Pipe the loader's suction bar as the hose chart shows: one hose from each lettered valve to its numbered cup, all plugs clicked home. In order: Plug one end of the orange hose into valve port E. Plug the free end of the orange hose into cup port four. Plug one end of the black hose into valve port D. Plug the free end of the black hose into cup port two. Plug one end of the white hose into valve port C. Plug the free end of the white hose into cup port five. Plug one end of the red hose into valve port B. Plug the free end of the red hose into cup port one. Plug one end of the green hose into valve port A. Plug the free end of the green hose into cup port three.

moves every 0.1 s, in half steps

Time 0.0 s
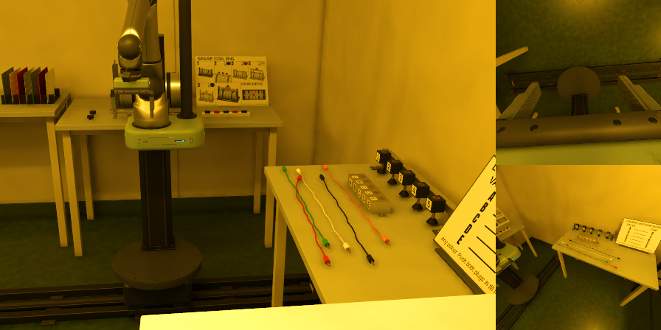C521 R405622676500600500401500486110e403526759

R500500500500500500488
R493500497503500501500
R482502495509498503466
R461504487519498507500
R436508482530498509460
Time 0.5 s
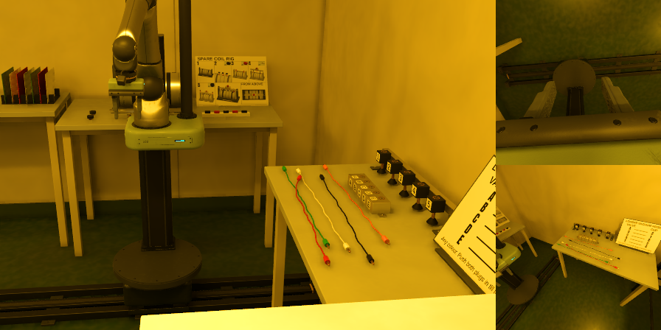C521 R399622675496599511401498485049e403527753

R410510480543498510500
R391508483551500509500
R391508487550502508500
R404506496543504503500
R431504500532504501500
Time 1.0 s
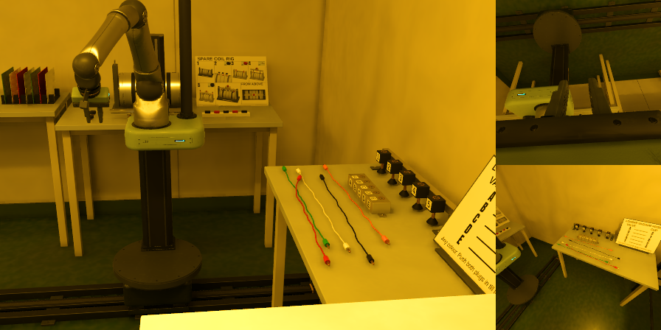C521 R372624671492586551401499486028e398542726

R455502501520502501500
R478500503510500501500
hold
R498500501
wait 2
B500502500
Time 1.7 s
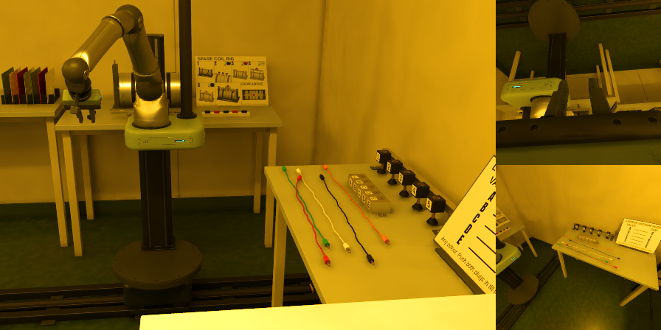C521 R368624672492582557401500486028e396546720

B500507500
B500514500
B500522500
B500529500
B500535500
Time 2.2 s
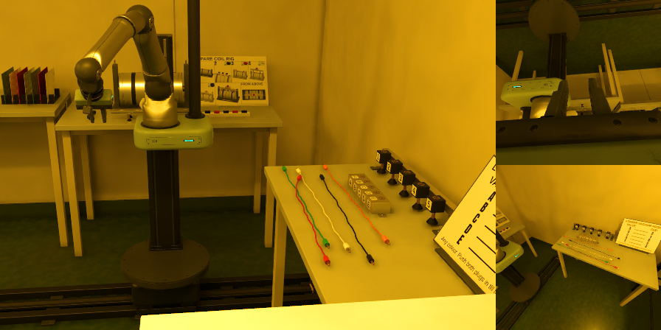C521 R379624673492582557401500486028e405546722

B500541500
B500547499
B500552499
B500556500
B500560500
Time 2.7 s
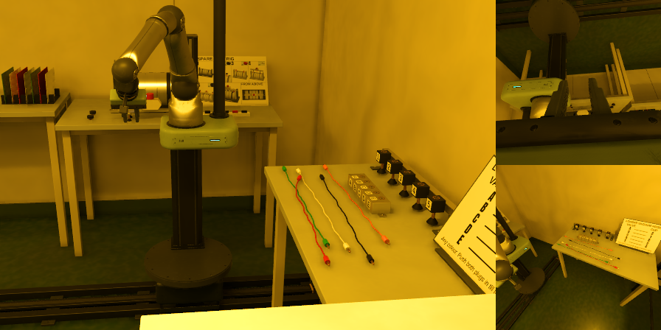C521 R403624677492582557401500486028e432546725

B500564499
B500567499
B500568500
B499570500
B499570499
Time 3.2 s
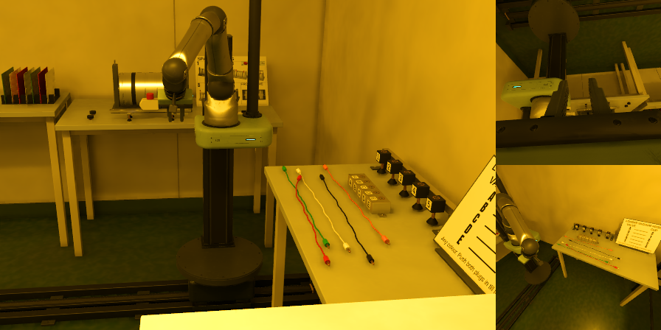C521 R444624683492582557401500486028e468546731

B500570499
B500569500
B500567500
B500565500
B500562499
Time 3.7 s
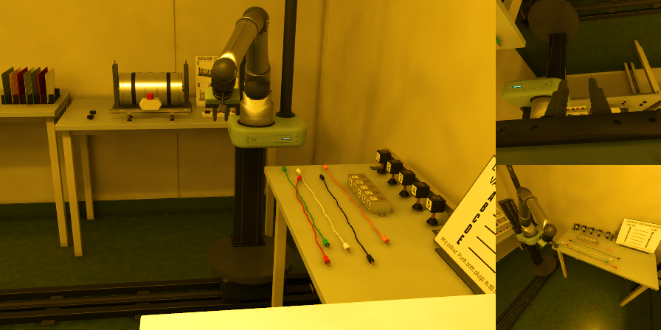C521 R481624687492582557401500487028e506546736

R500500500 B499558499
B499554500
B500549500
B500543500
B500538500
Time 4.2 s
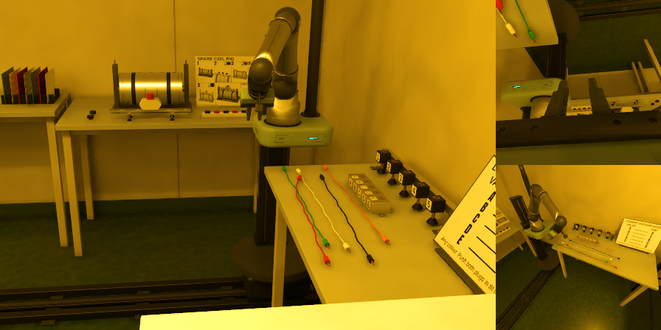C521 R508624691492582557401500487028e535546740

B500531500
B500524499
B500515499
hold
hold
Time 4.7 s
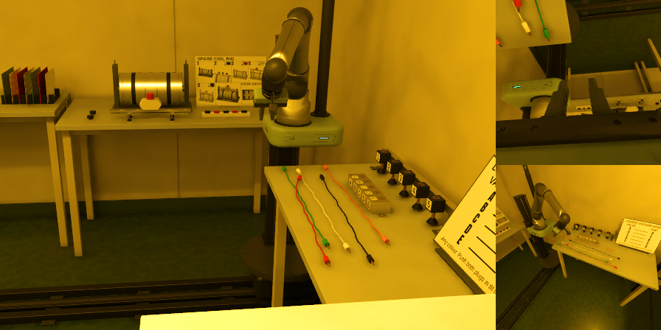C521 R517624693492582557401500487028e546546741

hold
hold
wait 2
E497500
E480501
E451503
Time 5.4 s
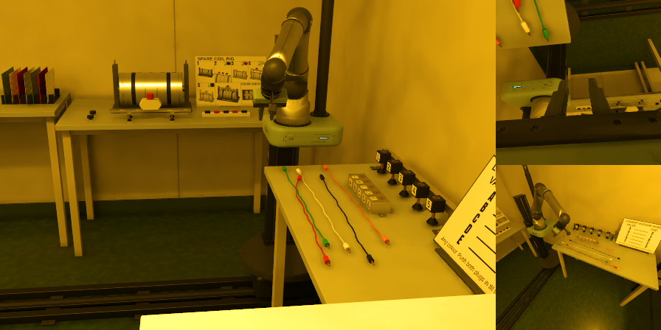C521 R517624693492582557401500487028e545546741

E417506
E389508
E374509
E373508
E388507
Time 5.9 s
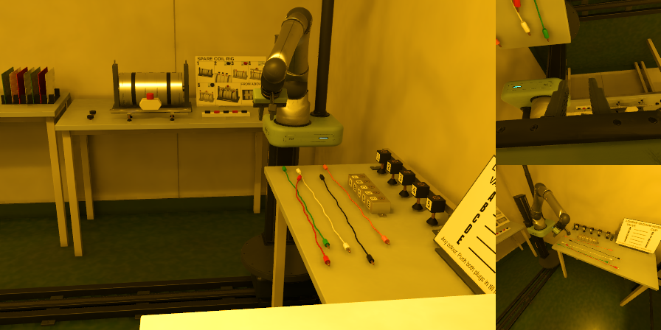C521 R517624693492582557401500487028e546546741

E417505
hold
hold
hold
hold
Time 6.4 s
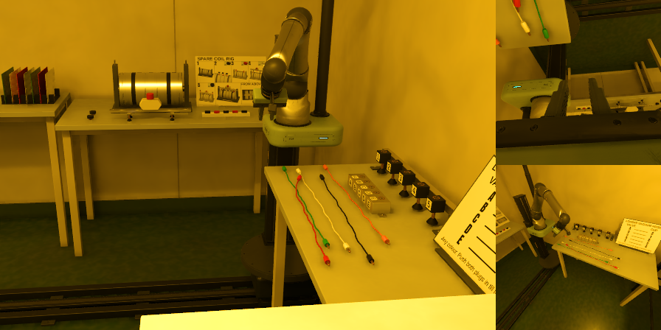C521 R517624693492582557401500487028e546546741

hold
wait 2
R512502503
R527506507
R551514513502500500500
R573520518504500500500
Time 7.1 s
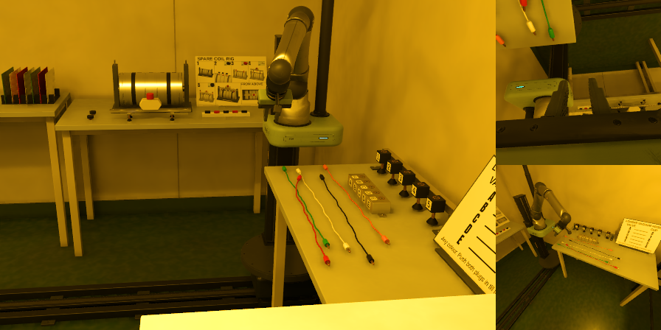C521 R523626694493582557401500487028e548545742

R594522524506500501500
R609526530508498501500
R615530530510498501500
R613536530510500501500
R611546530510500501500
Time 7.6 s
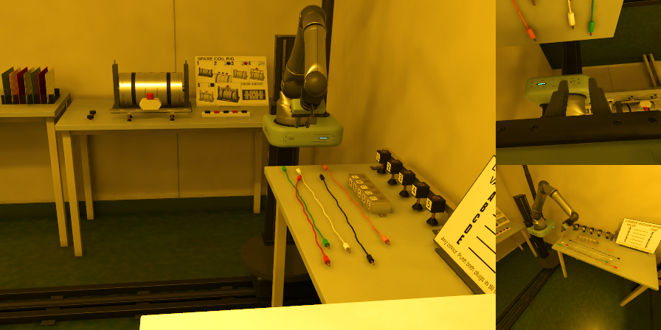C521 R553634702491577563401500486028e559544743

R606558527510498501500
R594572524510498501500
R580582521508500501500
R563582517506500501500
R547572513504500500500
